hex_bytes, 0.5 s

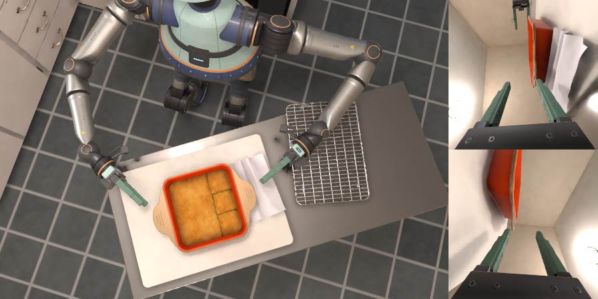R -250 1158 52, 74 -1 -67, 0 -100 1, 56. L 125 1154 121, -76 -2 -65, -2 100 0, 56. Camera 1251, 0 98 18, 100 0 0

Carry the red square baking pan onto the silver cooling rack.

7FA72A9978008008004CC7E88E19688008008004C4
